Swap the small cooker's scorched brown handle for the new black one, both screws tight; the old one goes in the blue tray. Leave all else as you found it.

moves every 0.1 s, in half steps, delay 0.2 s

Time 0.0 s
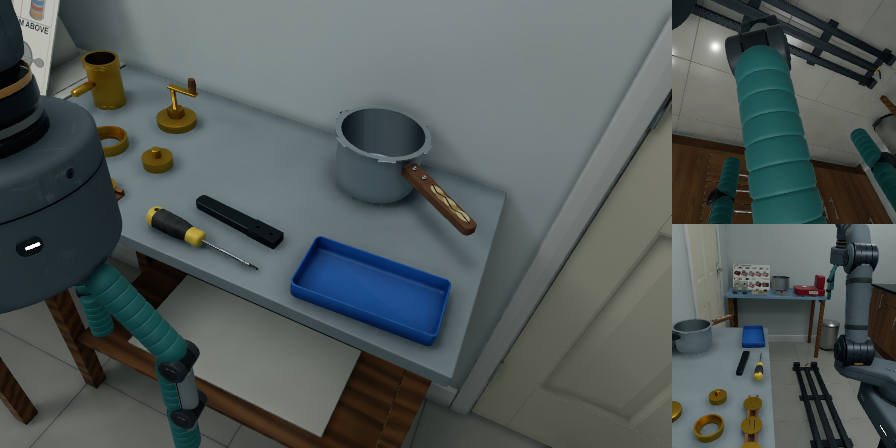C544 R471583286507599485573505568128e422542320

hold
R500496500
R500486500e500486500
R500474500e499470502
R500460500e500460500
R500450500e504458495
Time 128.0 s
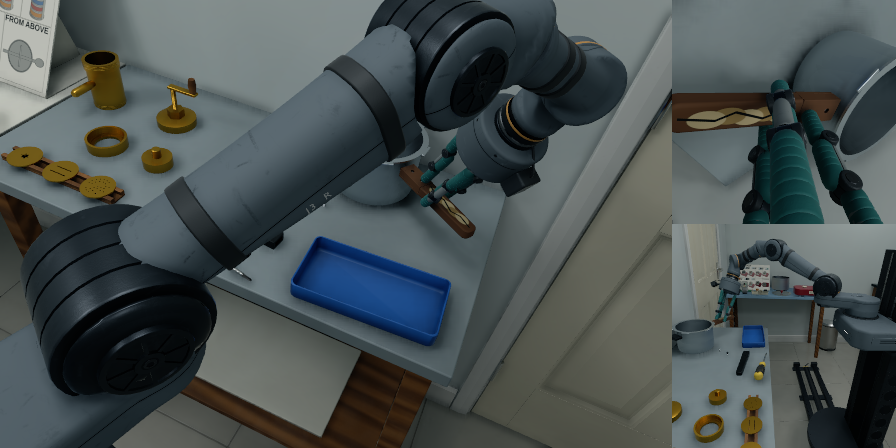C544 R556624400476588541403477494032e527541339

R524500463
R524500463
R522498462
R520498465
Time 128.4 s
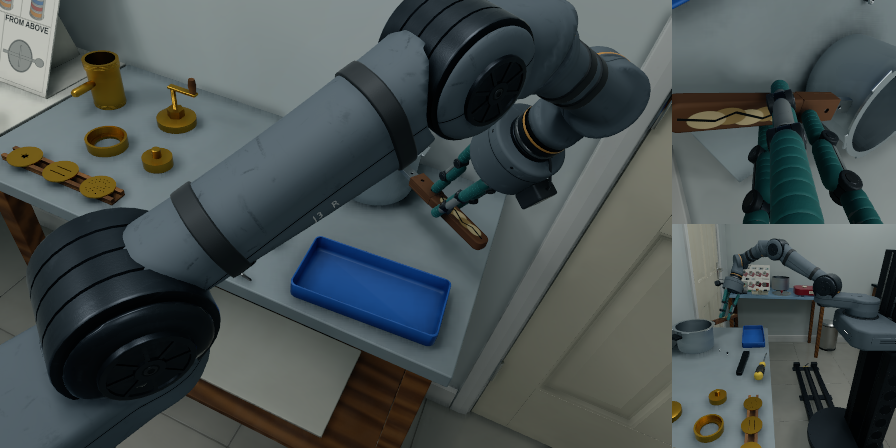C544 R560624394476588541403477494032e529541335

R513498480
R505502491
hold
hold
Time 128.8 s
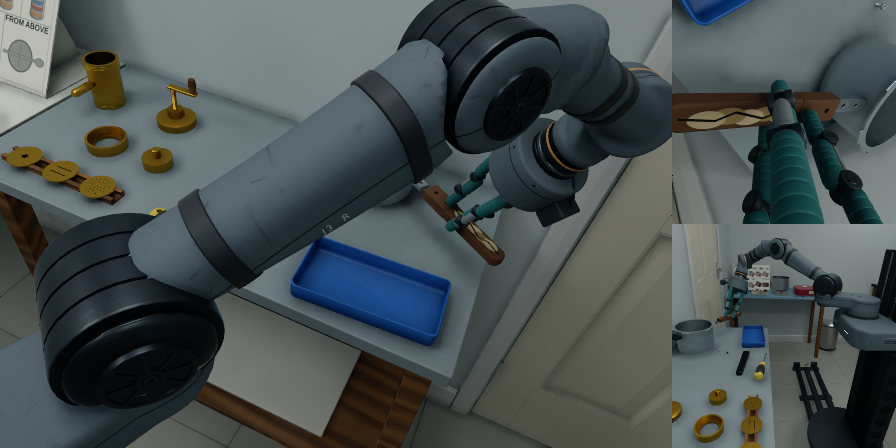C544 R564623387476588541403477494032e532540331

R481502488498492499500
R461506475498482499500
R440510463498472499500
R427512454496464498500
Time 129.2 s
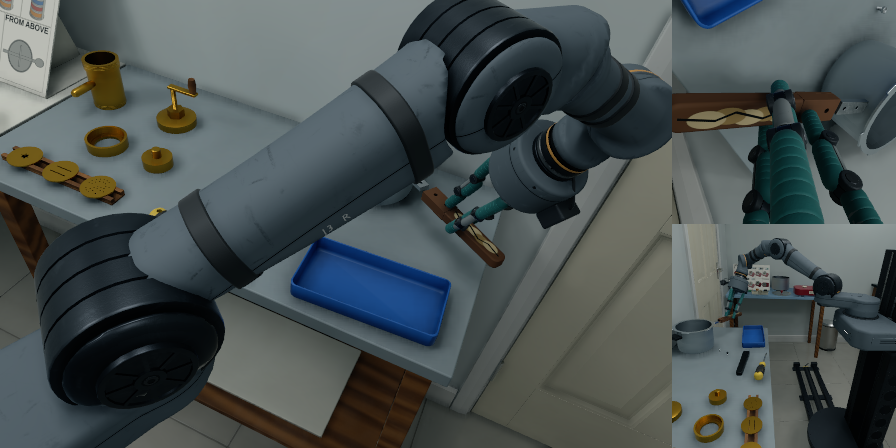C544 R563624386476588540403477492032e531539331

R423512449498462499500
R421514448497460501500
R421516448498460504500
R424518452498462504500
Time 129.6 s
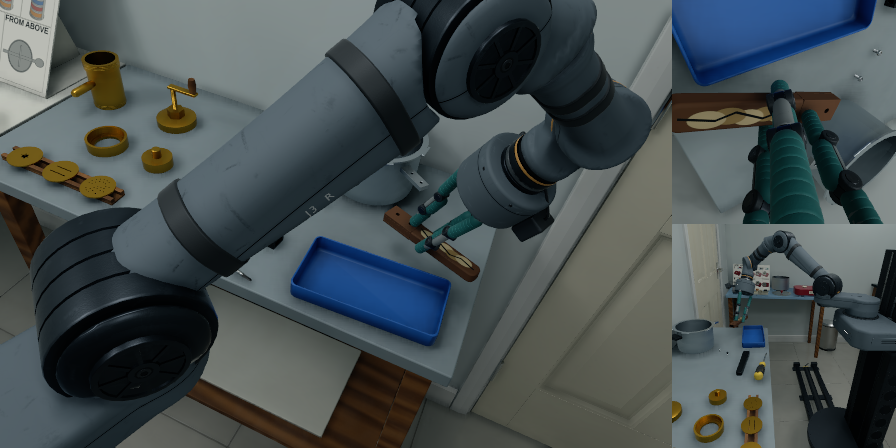C544 R549626377469589533407479469032e526532329

R441530461498470504500
R458542472498480504500
R480550485501490503500
R495550497
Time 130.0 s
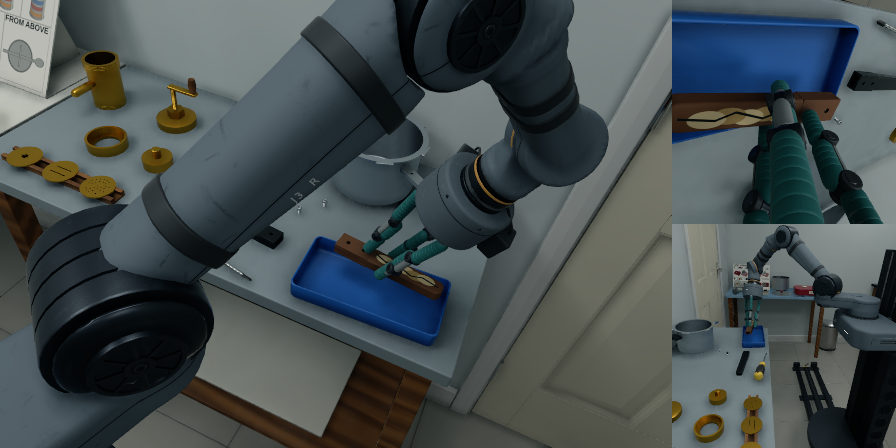C544 R534630368461589524417478448032e522528329

R500536500
R500522500
hold
R500502500
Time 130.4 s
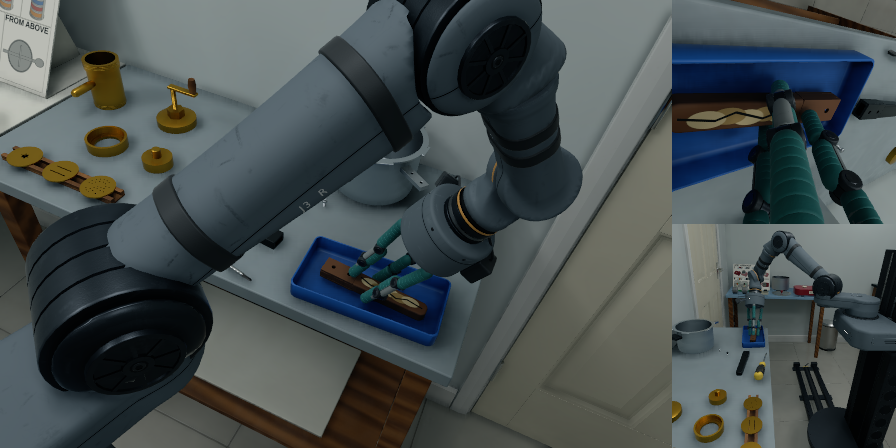C544 R530640365457588522422476443032e526533331

hold
hold
R500500500500500500516
R500498500
R500494500
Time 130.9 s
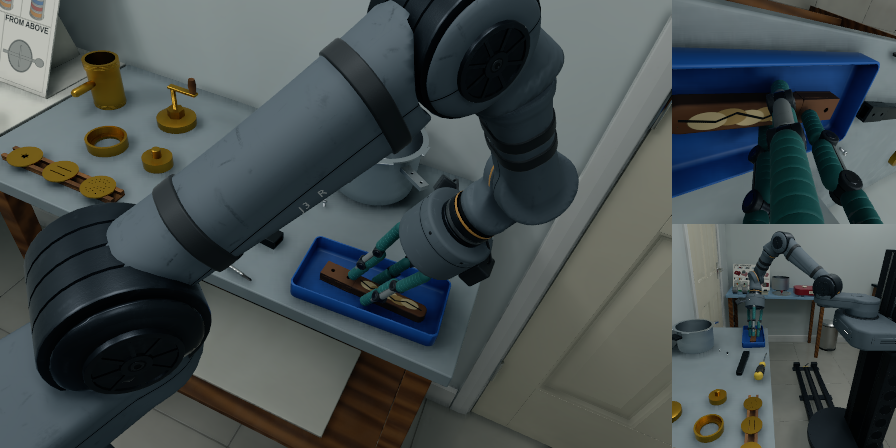C544 R530642365458588522421477443032e526533331

R500490500
R503478499
R505464498501498498504
R503448499503490495500
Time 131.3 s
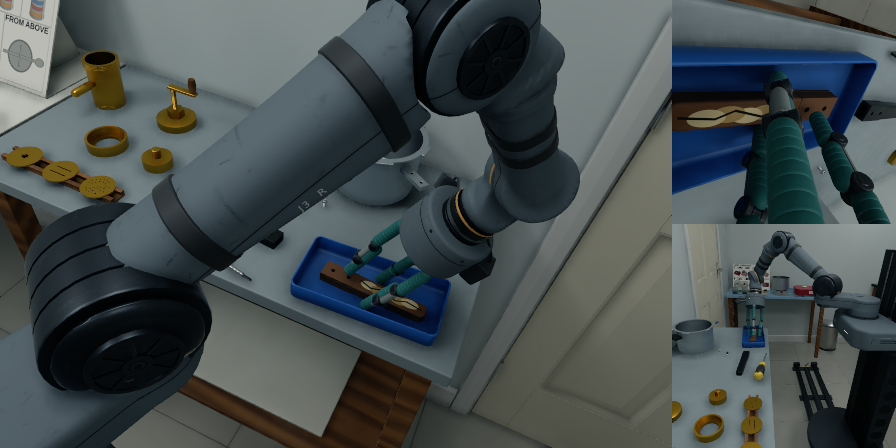C544 R530641365458588522421477443048e525533331

R490440506506474488500
R467458521511444474500
R444486534516418461500
R432502541515404458500
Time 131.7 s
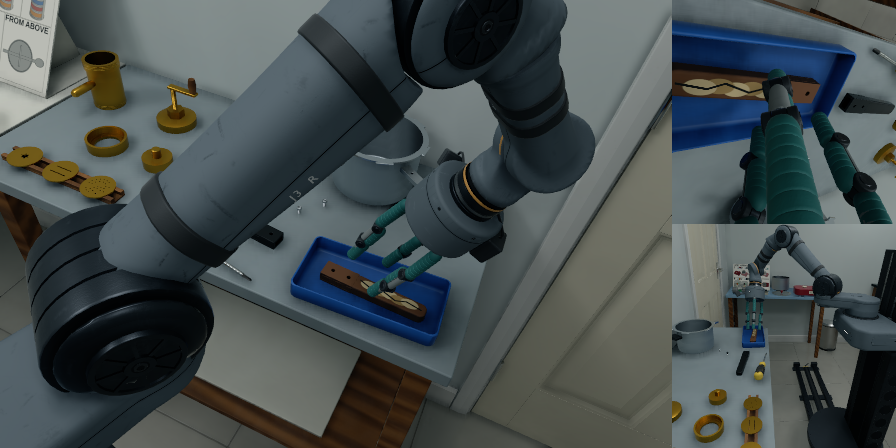C544 R531630365461590521426482436052e520526329

R432504541510400458500
R435504539506398462500
R434506540499396466500
R433506542493396470500
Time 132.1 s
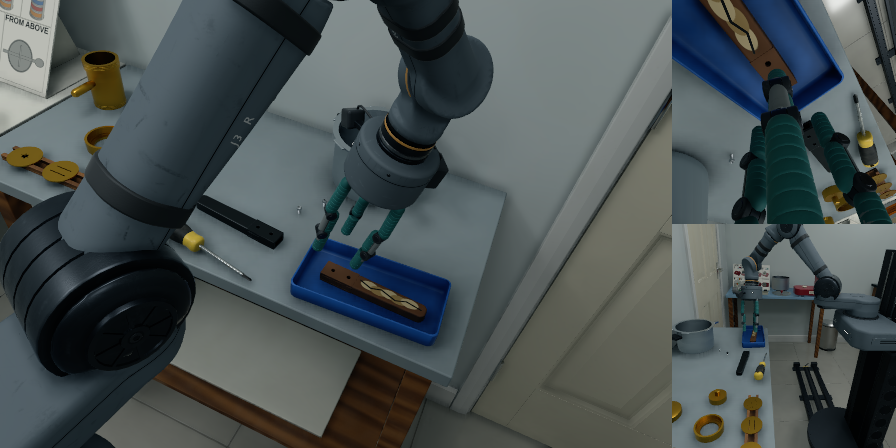C544 R518629374479597509481506402052e501517337

R432506541488396471500
R433504540484396474500
R434504540478398477500
R434504540472398481500
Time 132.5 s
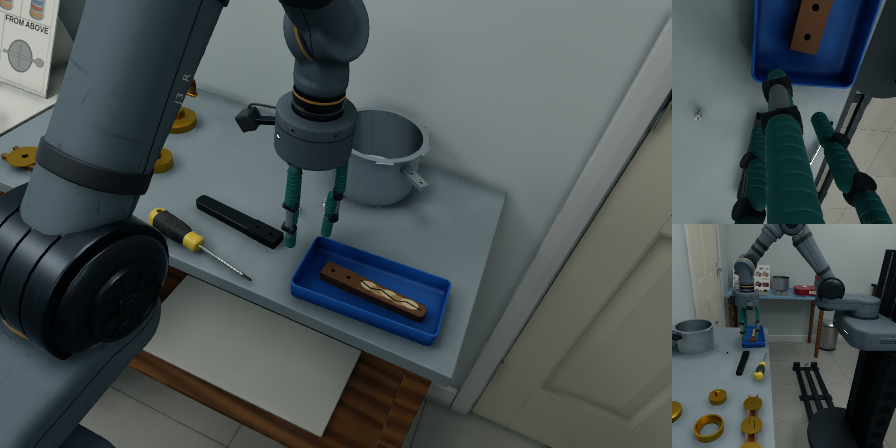C544 R503630383501600497557497418052e482516347

R434504540466398483500
R434504540460400486500
R435504539456404489500
R444504534462420492500
